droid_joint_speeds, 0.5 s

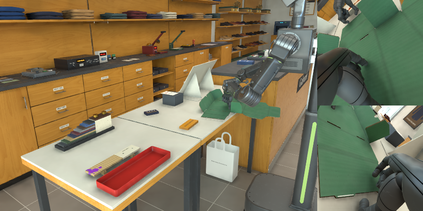R joints 38 55 -67 71 128 -37 -84, 510 -287 806, 12 18 -98, 50 84 21, 29, tips 13 11 90, 13 67 92, 5 37 62, -8 34 56, -18 33 50. L joints 23 24 -54 100 40 -60 -14, 412 -2 810, 0 2 -100, -41 91 2, 59, tips 13 8 103, 13 -90 103, 5 -37 62, -8 -34 56, -18 -33 50. Torso joints 790. Base. Camera -145 1663 1372, 54 -78 -31, -83 -56 -3

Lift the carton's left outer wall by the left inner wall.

[0.01, -0.01, -0.04, 0.08, -0.07, 0.08, 0.09, 0.65, 0.000, 0.000, 0.000, 0.000, 0.000, 0.000, 0.000, 0.000, 0.000, 0.000, 0.000, 0.000, 0.000, 0.000, 0.000, 0.00, 0.00, 0.00, 0.00, 0.00, 0.00, 0.00, 0.27, 0.000, 0.000, 0.000, 0.000, 0.000, 0.000, 0.000, 0.000, 0.000, 0.000, 0.000, 0.000, 0.000, 0.000, 0.000, 0.000, 0.000, 0.000, 0.000]
